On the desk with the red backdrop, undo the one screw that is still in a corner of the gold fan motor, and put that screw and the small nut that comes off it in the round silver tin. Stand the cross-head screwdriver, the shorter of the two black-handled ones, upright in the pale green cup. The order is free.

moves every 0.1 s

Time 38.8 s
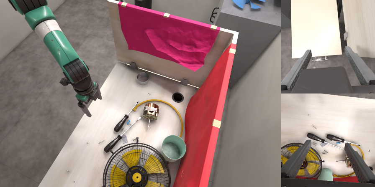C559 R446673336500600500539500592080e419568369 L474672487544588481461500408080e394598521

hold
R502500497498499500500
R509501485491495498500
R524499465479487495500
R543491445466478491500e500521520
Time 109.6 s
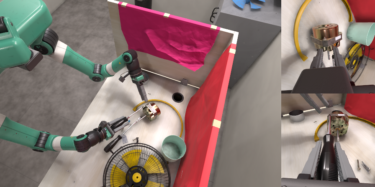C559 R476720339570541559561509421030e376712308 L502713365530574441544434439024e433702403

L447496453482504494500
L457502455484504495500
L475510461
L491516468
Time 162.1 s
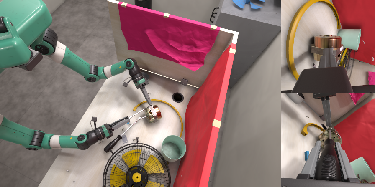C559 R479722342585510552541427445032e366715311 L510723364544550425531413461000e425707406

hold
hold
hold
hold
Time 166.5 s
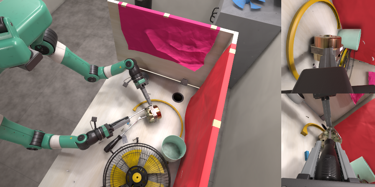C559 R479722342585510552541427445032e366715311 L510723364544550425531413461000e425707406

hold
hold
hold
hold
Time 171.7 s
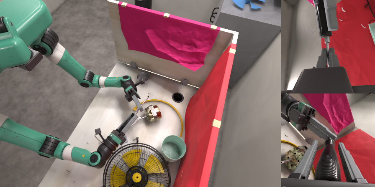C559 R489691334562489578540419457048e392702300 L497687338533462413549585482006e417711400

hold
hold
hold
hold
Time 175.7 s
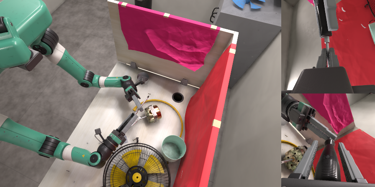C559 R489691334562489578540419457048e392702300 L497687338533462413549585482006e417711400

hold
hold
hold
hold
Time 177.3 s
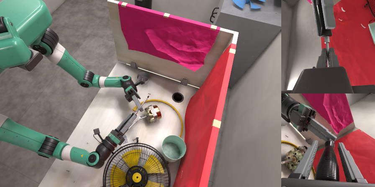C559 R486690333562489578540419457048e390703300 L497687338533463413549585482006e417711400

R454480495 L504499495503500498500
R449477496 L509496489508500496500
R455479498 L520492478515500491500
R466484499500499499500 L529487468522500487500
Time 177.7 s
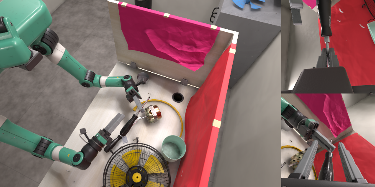C559 R473684332563490577540419457048e380709301 L499686336532467411552584487006e420710399

R479490499 L538482460527499485500
L543478457529497485500
L546474456530494485500
L547473457531491484500
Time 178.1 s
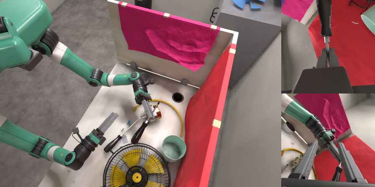C559 R468682332562489578540419457048e376711301 L510680323529488405565575511006e434700394

R500499500 L547473459532489482500
L546476462533487479500
L543480466533488476500
L538484470534489473500
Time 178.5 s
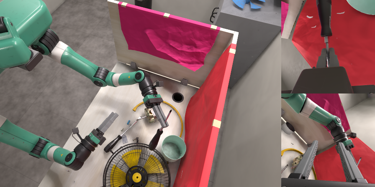C559 R468682332562489578540419457048e376711301 L524673311540513409575552540006e445686385

L533487474533491473500
L527490479532493473500
L521492484526495478500
L515494489520496483500
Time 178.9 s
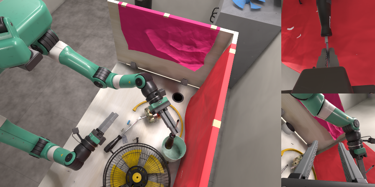C559 R468682332562489578540419457048e376711301 L533670304553528420581514558006e449676377

L508496494512498490500
L504498497
hold
hold
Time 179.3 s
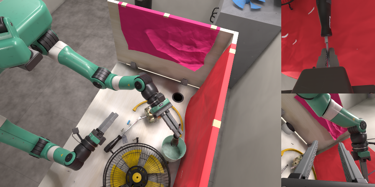C559 R467682332562489578540419457048e376711301 L535669303557532424580501560006e450673374

hold
hold
hold
hold
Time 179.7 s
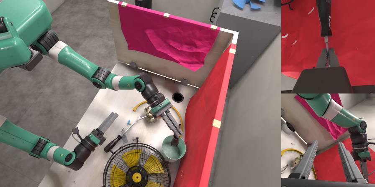C559 R467682332562489578540419457048e376711301 L535669302557532424580500560006e450673374

R501500500
hold
hold
hold
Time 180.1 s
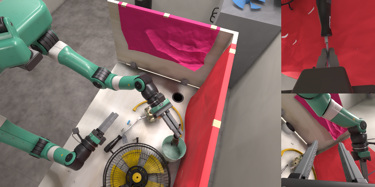C559 R468682332562489578540419457048e377711301 L535669302557532424580500560006e450673374

hold
hold
hold
hold
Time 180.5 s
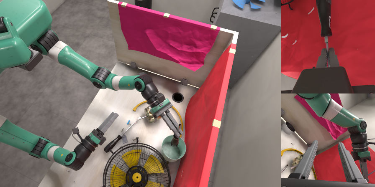C559 R468682332562489578540419457048e377711301 L535669302557532424580500560006e450673374

hold
hold
hold
hold
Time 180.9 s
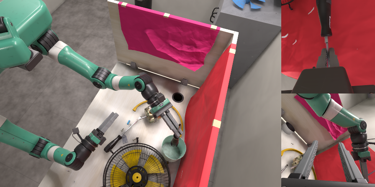C559 R468682332562489578540419457048e377711301 L535669302557532424580500560006e450673374

hold
hold
hold
hold
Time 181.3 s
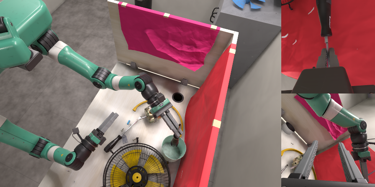C559 R468682332562489578540419457048e377711301 L535669302557532424580500560006e450673374

hold
hold
hold
hold
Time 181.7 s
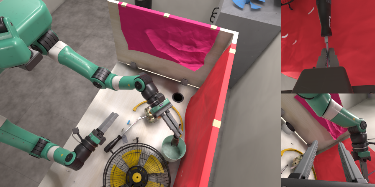C559 R468682332562489578540419457048e377711301 L535669302557532424580500560006e450673374

hold
hold
hold
hold
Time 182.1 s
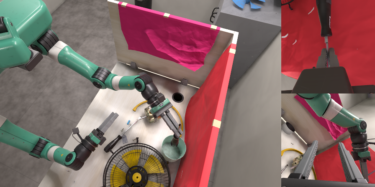C559 R468682332562489578540419457048e377711301 L535669302557532424580500560006e450673374

hold
hold
hold
hold
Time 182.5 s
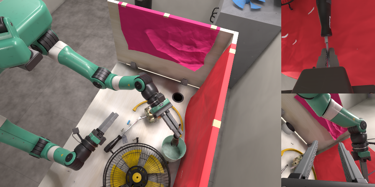C559 R468682332562489578540419457048e377711301 L535669302557532424580500560006e450673374

hold
hold
hold
hold
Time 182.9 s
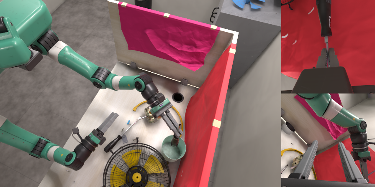C559 R468682332562489578540419457048e377711301 L535669302557532424580500560006e450673374

hold
hold
hold
hold
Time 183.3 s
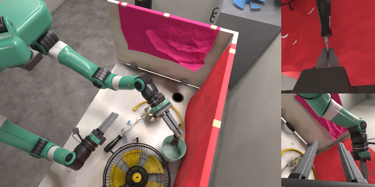C559 R468682332562489578540419457048e377711301 L535669302557532424580500560006e450673374

hold
hold
hold
hold
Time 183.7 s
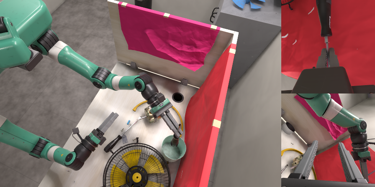C559 R468682332562489578540419457048e377711301 L535669302557532424580500560006e450673374

hold
hold
hold
hold
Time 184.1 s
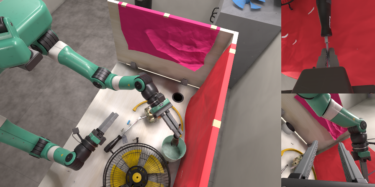C559 R468682332562489578540419457048e377711301 L535669302557532424580500560006e450673374

hold
hold
hold
hold
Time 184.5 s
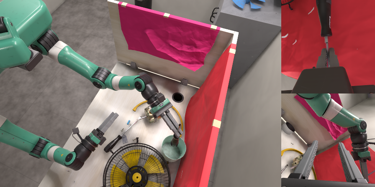C559 R468682332562489578540419457048e377711301 L535669302557532424580500560006e450673374

hold
hold
hold
hold
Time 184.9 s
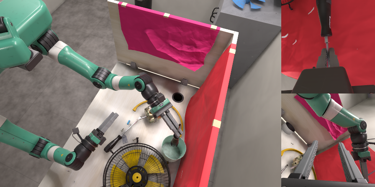C559 R468682332562489578540419457048e377711301 L535669302557532424580500560006e450673374

hold
hold
hold
hold
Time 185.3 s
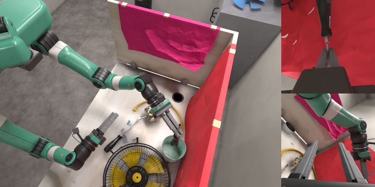C559 R468682332562489578540419457048e377711301 L535669302557532424580500560006e450673374

hold
hold
hold
hold
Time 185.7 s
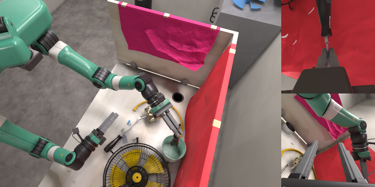C559 R468682332562489578540419457048e377711301 L535669302557532424580500560006e450673374

hold
hold
hold
hold
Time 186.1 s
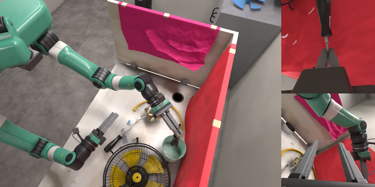C559 R468682332562489578540419457048e377711301 L535669302557532424580500560006e450673374

hold
hold
hold
hold
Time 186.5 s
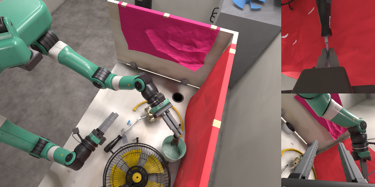C559 R468682332562489578540419457048e377711301 L535669302557532424580500560006e450673374

hold
hold
hold
hold
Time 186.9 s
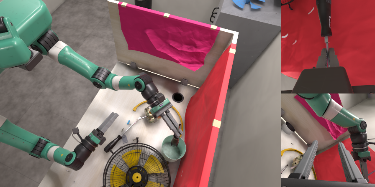C559 R468682332562489578540419457048e377711301 L535669302557532424580500560006e450673374

hold
hold
hold
hold
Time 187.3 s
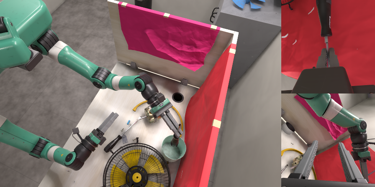C559 R468682332562489578540419457048e377711301 L535669302557532424580500560006e450673374

hold
L500504500
L500510500501500500500
L500521500502500501500
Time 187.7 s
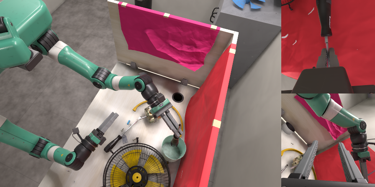C559 R468682332562489578540419457048e377711301 L535670302557532424580500560006e449673374

L500531500502500502500
L500539500503500502500
L500545500503500502500
L500548500504500502500
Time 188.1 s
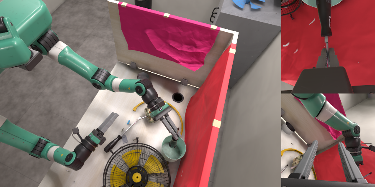C559 R468682332562489578540419457048e377711301 L535680302556535425580500560006e448676374

L500549500504500502500
L500548500504500503500
L500545500
L500536500502500502500
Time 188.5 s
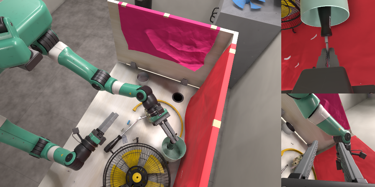C559 R468682332562489578540419457048e377711301 L535694302555539426580500560006e447678375

L500527500
L500518500
L501512500
L500509500
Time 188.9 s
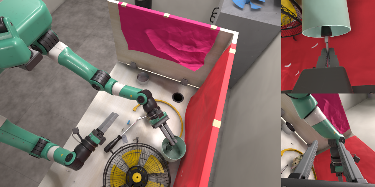C559 R468682332562489578540419457048e377711301 L535701302555540427580500560006e447679375

hold
L500503500
L500502500501500500511
hold
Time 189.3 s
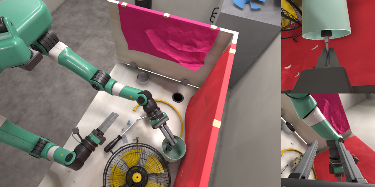C559 R468682332562489578540419457048e377711301 L535703302555540427580500560006e447679375

hold
L500500500500500500500
hold
hold
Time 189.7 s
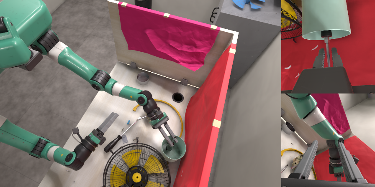C559 R468682332562489578540419457048e377711301 L535703302555541427580500560017e447678375

hold
hold
L497498504
L493495509
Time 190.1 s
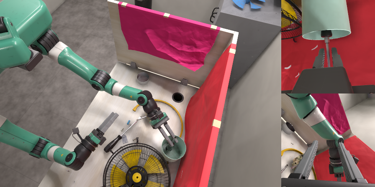C559 R468682332562489578540419457048e377711301 L535703302555541427580500560017e447679375

L486491518
L480488527502502499512
L474495533508510496500
L471505535515520492500
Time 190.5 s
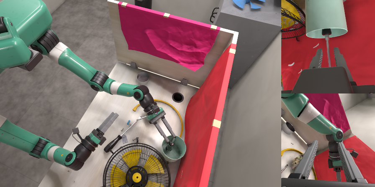C559 R468682332562489578540419457048e377711301 L530700309554542427581498558028e443687379

L468514535520529488500
L467518534522536486500
L464520534521539483500
L463520535519542482500
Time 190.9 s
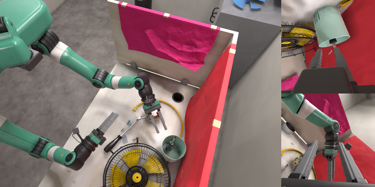C559 R468682332562489578540419457048e377711301 L521705319536552422593477528029e443689386

L462520536516543480500
L463519537513543479500
L463520537510543478500
L463520538508543477500
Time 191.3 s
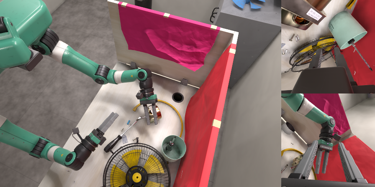C559 R468682332562489578540419457048e377711301 L510711330514559420588456483029e445689392

L463521538506543476500
L464520538504543475500
L466520537501542475500
L468518535499540477500
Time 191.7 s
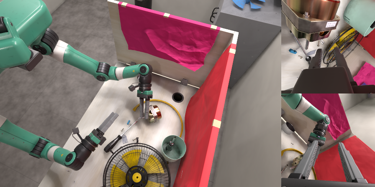C559 R468682332562489578540419457048e377711301 L499717341495562422559439447029e445690397

L473514529498533481500
L480510522498524486500
L488506513498515492500
L494503506
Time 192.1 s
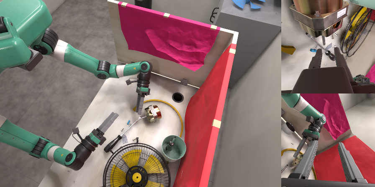C559 R468682332562489578540419457048e377711301 L492721349483562424530430436029e445691400

hold
hold
hold
hold
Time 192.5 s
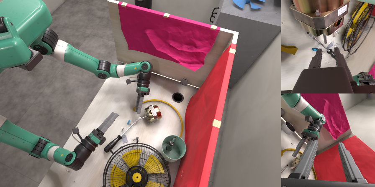C559 R468682332562489578540419457048e377711301 L492721350481562424528429435029e445690401

hold
hold
hold
hold
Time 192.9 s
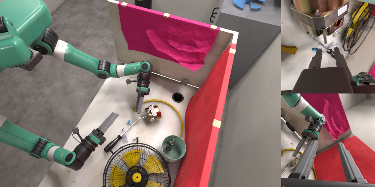C559 R468682332562489578540419457048e377711301 L492721350481562424528429435029e445690401

hold
hold
hold
hold
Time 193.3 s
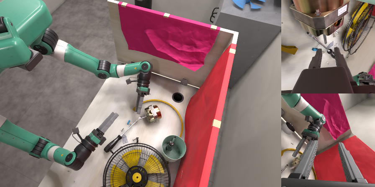C559 R468682332562489578540419457048e377711301 L492721350481562424528429435029e445690401

hold
hold
hold
hold
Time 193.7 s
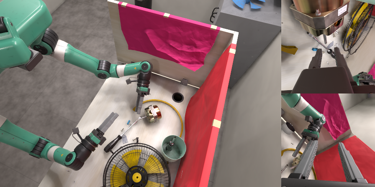C559 R468682332562489578540419457048e377711301 L492721350481562424528429435029e445690401

hold
hold
hold
hold
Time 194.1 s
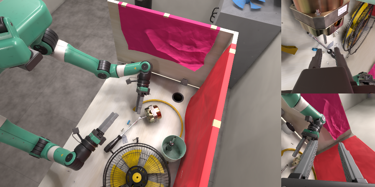C559 R468682332562489578540419457048e377711301 L492721350481562424528429435029e445690401

hold
hold
hold
hold
